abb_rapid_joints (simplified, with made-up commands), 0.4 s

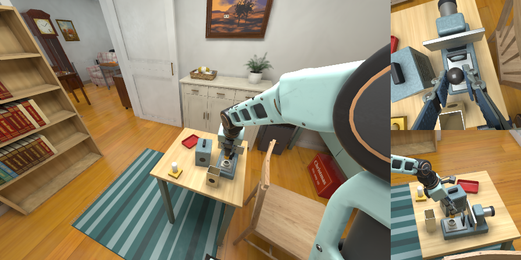R joints -30 11 0 115 -22 32 42, 505 205 185, 44 2 -90, 6 -100 0, 28. Torso joints 272. Camera 0 169 644, 74 32 -59, 39 -92 0
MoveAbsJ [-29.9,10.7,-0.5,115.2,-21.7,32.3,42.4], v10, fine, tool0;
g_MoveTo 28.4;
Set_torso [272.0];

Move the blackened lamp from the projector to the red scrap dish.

MoveAbsJ [-32.3,15.9,0.7,100.3,-16.0,40.2,32.8], v300, fine, tool0;
g_MoveTo 22.9;
